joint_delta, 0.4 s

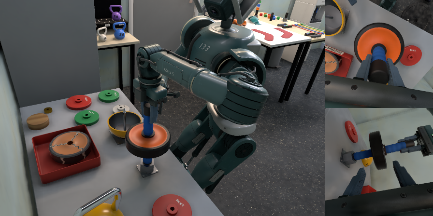R joints 21 37 -68 126 -140 7 -96, 297 86 930, 26 97 0, 0 0 100, 62. L joints 127 62 -113 127 110 -88 92, 342 240 1026, -1 0 -100, -52 86 1, 32. Torso joints 372. Base. Camera 441 909 1507, -17 -82 -55, -98 17 6

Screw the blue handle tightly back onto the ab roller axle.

R501500500500501499500500 L474503529500493489003468 B500500500
